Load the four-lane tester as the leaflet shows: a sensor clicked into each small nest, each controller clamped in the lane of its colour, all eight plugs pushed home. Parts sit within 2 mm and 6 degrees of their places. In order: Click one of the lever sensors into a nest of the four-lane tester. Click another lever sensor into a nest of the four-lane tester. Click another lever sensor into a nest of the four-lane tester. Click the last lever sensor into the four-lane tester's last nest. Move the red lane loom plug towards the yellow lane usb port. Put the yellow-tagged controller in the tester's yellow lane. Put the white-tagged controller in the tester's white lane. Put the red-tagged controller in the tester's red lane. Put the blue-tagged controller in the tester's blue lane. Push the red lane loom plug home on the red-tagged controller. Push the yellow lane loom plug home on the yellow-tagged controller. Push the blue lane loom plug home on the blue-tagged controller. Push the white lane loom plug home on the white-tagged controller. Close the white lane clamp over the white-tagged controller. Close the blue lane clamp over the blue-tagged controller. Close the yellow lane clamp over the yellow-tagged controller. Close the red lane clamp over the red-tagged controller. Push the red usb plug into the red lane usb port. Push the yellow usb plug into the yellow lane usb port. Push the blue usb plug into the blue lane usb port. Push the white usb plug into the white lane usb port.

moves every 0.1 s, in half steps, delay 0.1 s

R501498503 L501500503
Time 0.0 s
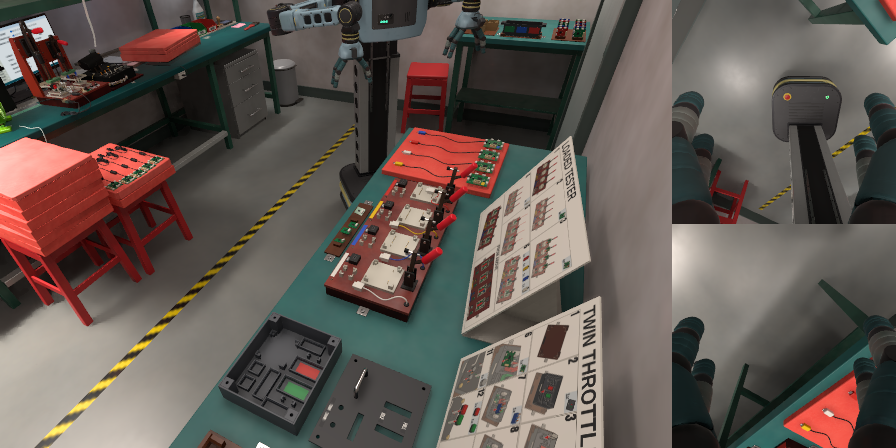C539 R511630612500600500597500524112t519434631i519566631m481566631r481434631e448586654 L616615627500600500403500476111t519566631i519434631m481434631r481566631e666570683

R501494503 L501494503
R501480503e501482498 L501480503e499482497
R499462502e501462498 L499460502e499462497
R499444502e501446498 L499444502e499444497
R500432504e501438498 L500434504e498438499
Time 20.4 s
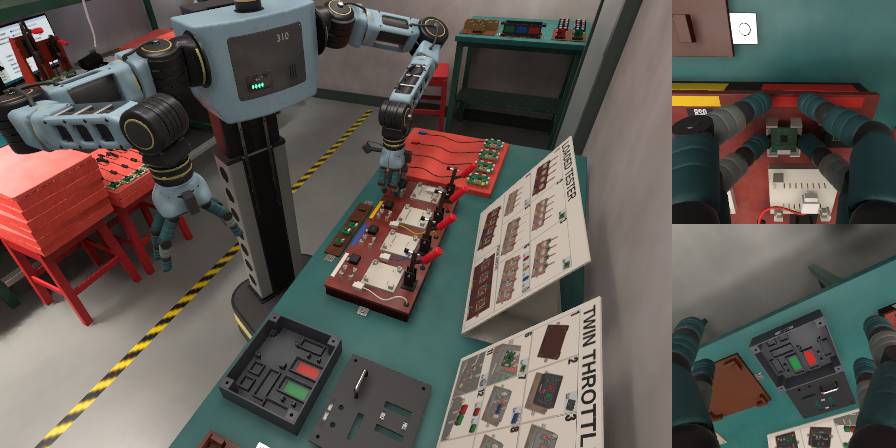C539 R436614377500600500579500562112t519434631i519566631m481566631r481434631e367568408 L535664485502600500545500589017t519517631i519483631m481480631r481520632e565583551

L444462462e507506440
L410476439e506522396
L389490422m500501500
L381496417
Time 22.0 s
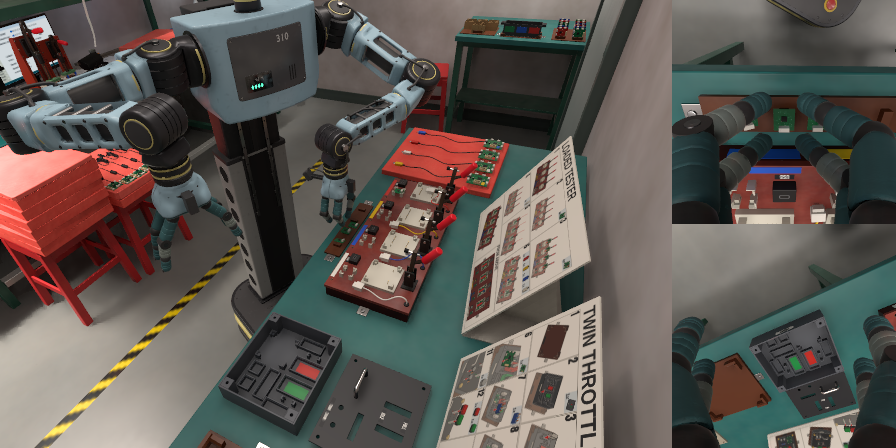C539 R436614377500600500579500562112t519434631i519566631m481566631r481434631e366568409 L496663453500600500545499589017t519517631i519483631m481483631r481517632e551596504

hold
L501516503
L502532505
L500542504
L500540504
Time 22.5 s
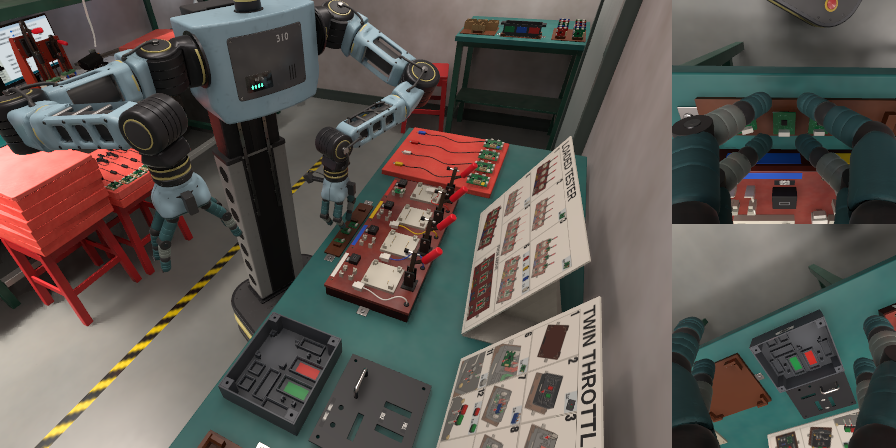C539 R436614377500600500579500562112t519434631i519566631m481566631r481434631e366568409 L496666453500600501545499589017t519517631i519483631m481483631r481517632e551597504

L500528504
hold
hold
hold
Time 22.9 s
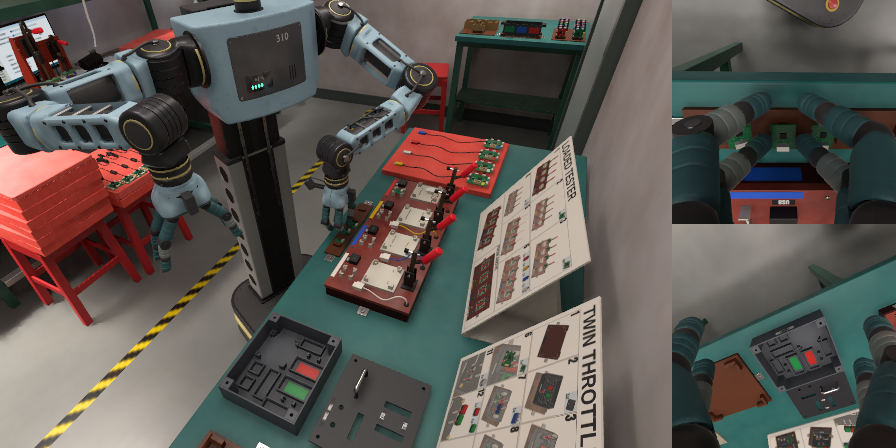C539 R436614377500600500579500562112t519434631i519566631m481566631r481434631e366568409 L496670453500600501545499589017t519517631i519483631m481483631r481517632e550599504

hold
Lt500495500i500506500m500506500r500494500
hold
Lm500506500r500494500
Lt500495500i500506500m500506500r500494500
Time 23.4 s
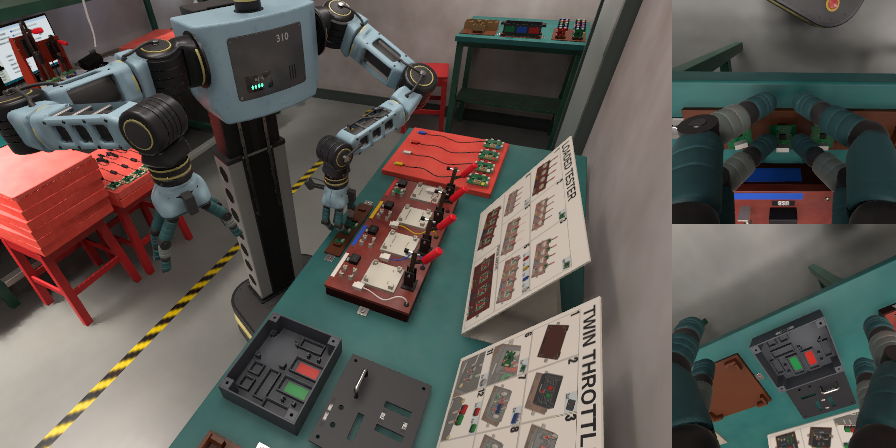C539 R436614377500600500579500562112t519434631i519566631m481566631r481434631e366568409 L496671453500600500545499589009t519513631i519488631m481487631r481513632e550599504

Lt500495500i500506500m500506500r500494500
Lt500495500i500506500m500506500r500494500
Lt500495500i500505500m500501499r500498499
Lt500499499i500503498m500506497r500494497
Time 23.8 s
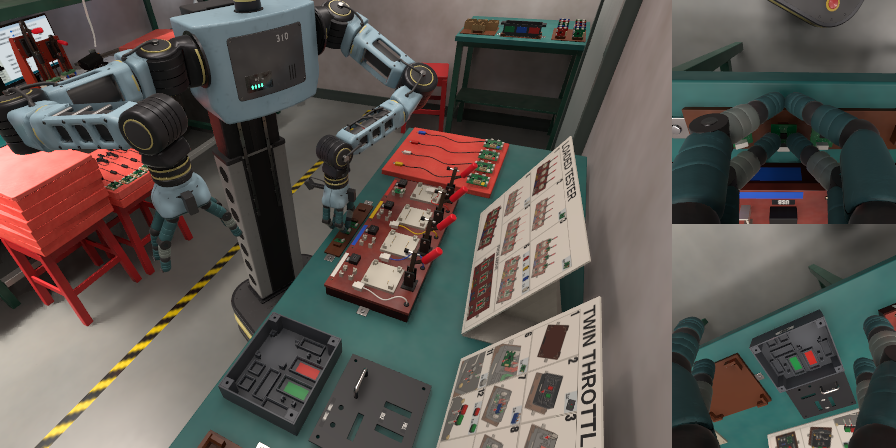C539 R436614377500600500579500562112t519434631i519566631m481566631r481434631e366568409 L496670453501600500545500589000t519507631i519493632m481490632r481510632e550599504

Lt500496498i500507496m500511495r500489495
Lt500498498i500505497m500508497r500492497
Lt500498499i500504498
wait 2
L503480499
L508458490
L522438468
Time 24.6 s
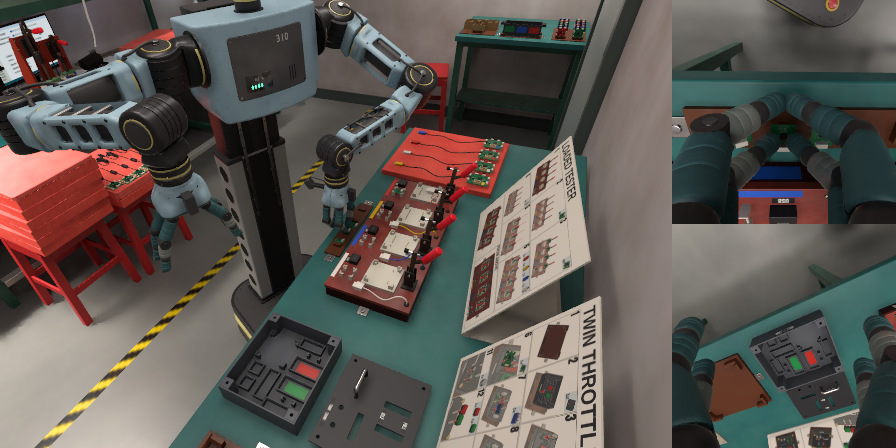C539 R436614377500600500579500562112t519434631i519566631m481566631r481434631e366568409 L496669453500600500545499589000t519507630i519494631m481490632r481510632e550599504

L541432443
L556446421
L563466409
L556490421e489480469
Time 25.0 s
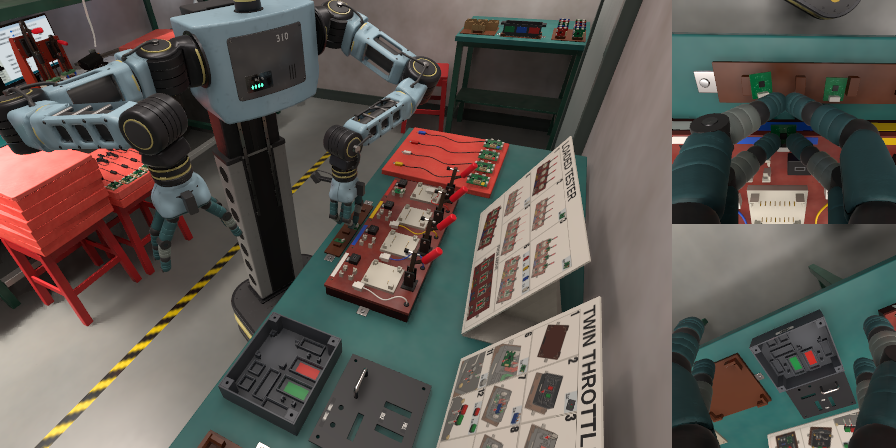C539 R436614377500600500579500562112t519434631i519566631m481566631r481434631e366568409 L502660444500600501545499589000t519507630i519494631m481490632r481510632e551594502

L541504441
L524508467t500499499i500503498
L512506486
hold
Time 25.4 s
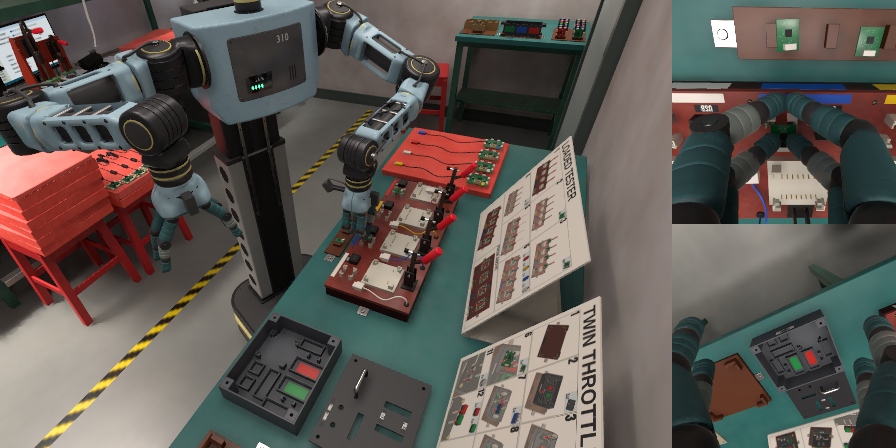C539 R436614377500600500579500562112t519434631i519566631m481566631r481434631e366568409 L509660434500600501545499589000t519508630i519494630m481490632r481510632e549592498

hold
hold
L501506503t500498500i500504499
L501514503
L501518503
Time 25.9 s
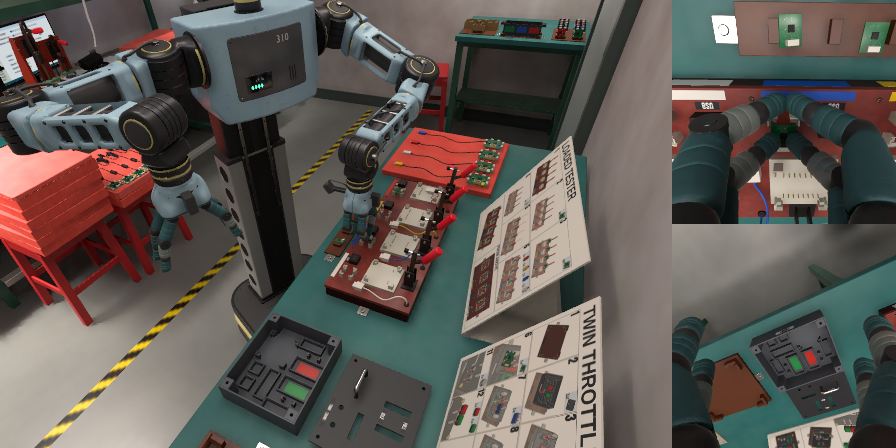C539 R436614377500600500579500562112t519434631i519566631m481566631r481434631e366568409 L509661434500600500545499589000t519508630i519494630m481490632r481510632e549592498

L501518503t500498499
L499516502
L501516503
L501518503
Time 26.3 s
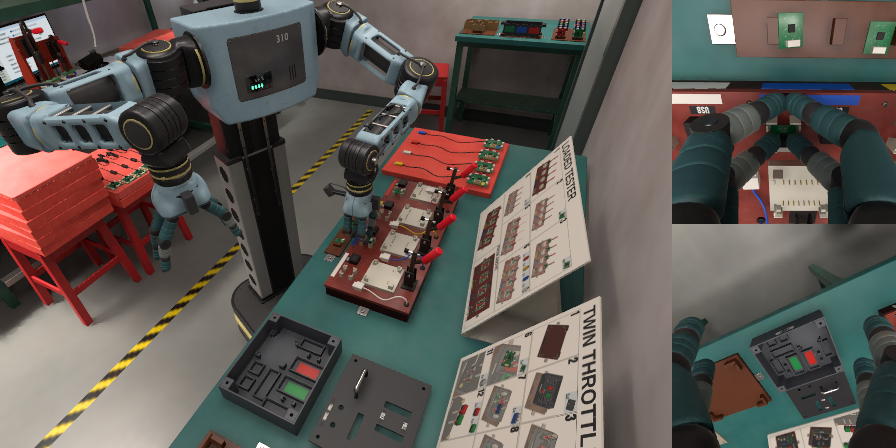C539 R436613377500600500579500562112t519434631i519566631m481566631r481434631e366568409 L509663433501600500545500589000t519508630i519495631m481490632r481510632e548593497

L501516503499500502500
hold
hold
hold
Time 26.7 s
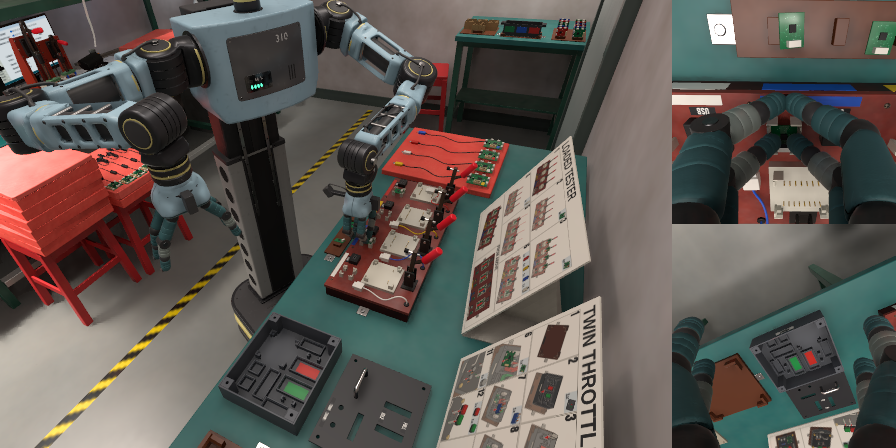C539 R436613377500600500579500562112t519434631i519566631m481566631r481434631e367568408 L509663433501600499545500589000t519508630i519495631m481490632r481510632e548593498

L501508503t500499500i500502499m500506498r500493498
L501504503500500500500t500503500i500497499m500501498r500498498
Lt500508500i500491500m500495499r500505499
Lt500509500i500489500m500493499r500507499
Li500491501m500492500r500508500
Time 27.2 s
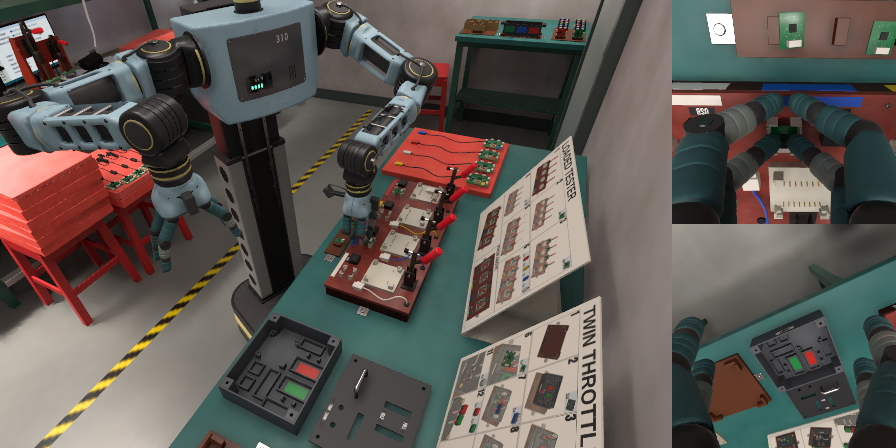C539 R436614377500600500579500562112t519434631i519566631m481566631r481434631e367568408 L509664433502600499545500589010t519514631i519488630m481488630r481512630e548593498

Lm500493501r500508501
Lm500497500r500507501
L498498504m500500501r500502500
Lm500501500r500499500
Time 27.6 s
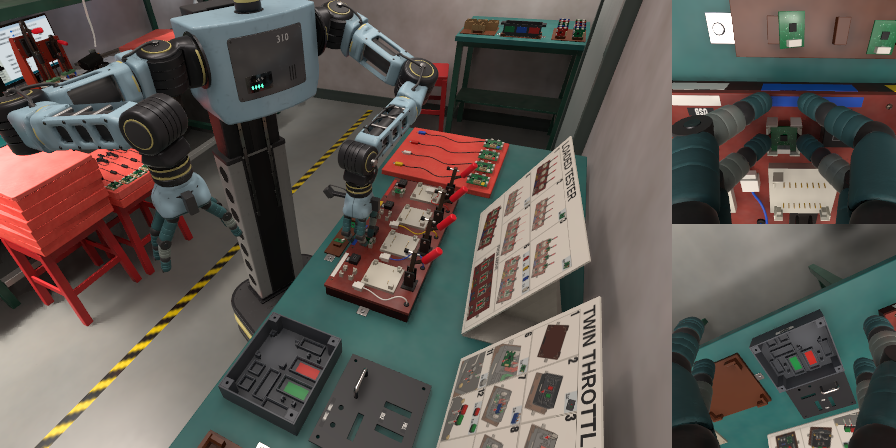C539 R436613377500600500579500562112t519434631i519566631m481566631r481434631e366568409 L509664433501600499545500589017t519517631i519483631m481482631r481519631e548593498

L499496502t500496500i500504500m500504500r500496500
L501480503m500505500
L499464508499500502500i500503500m500504500r500496500
L488460534i500504499m500503499r500497499
L476466564501500503500t500495498i500509497m500508497r500492497
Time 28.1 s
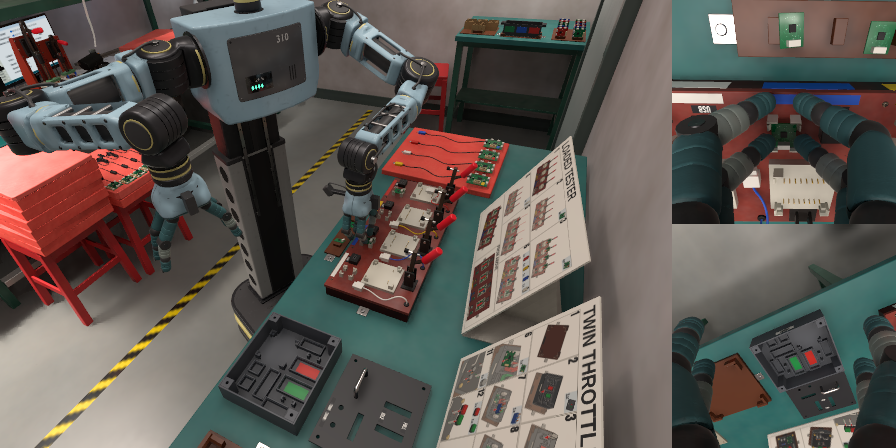C539 R436614377500600500579500562112t519434631i519566631m481566631r481434631e366568409 L509661434501600499545501589010t519514631i519487631m481486631r481515631e550592499

L467480592t500499500i500502499m500502499r500499500
L462494608t500497499i500505498m500506498r500495499e529502546
L466516609t500502502i500495502m500497502r500502502
L474536600t500502501
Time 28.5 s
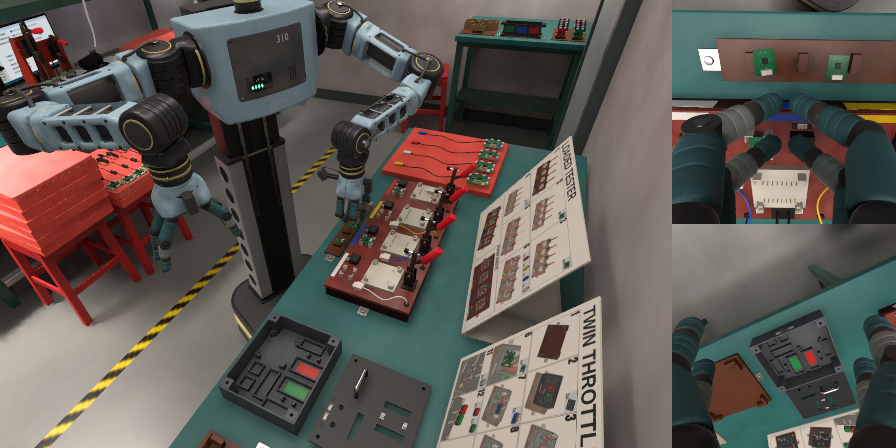C539 R436613377500600500579500562112t519434631i519566631m481566631r481434631e366568409 L504657447500600499545501589003t519511630i519492629m481491629r481511630e554592506

L484546580m500496502
L494542558
L499528534i500499500
Lm500499500
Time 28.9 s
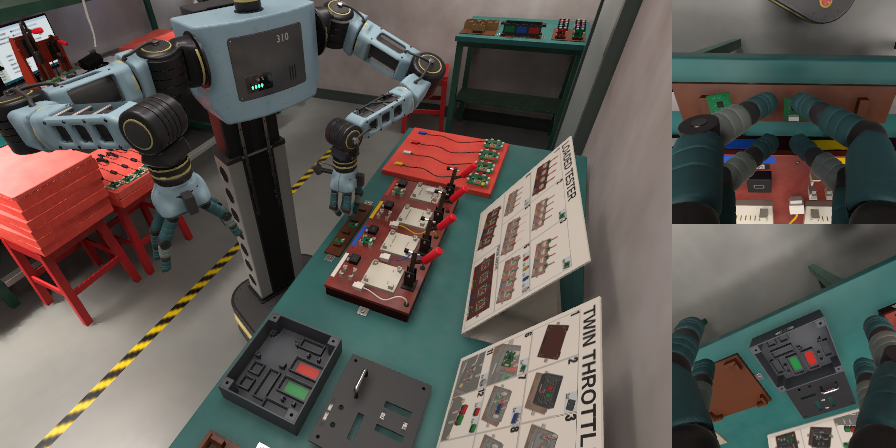C539 R436614377500600500579500562112t519434631i519566631m481566631r481434631e366568409 L501664459500600499545501589009t519513631i519487631m481488631r481513631e556595512

L501506509
hold
hold
hold
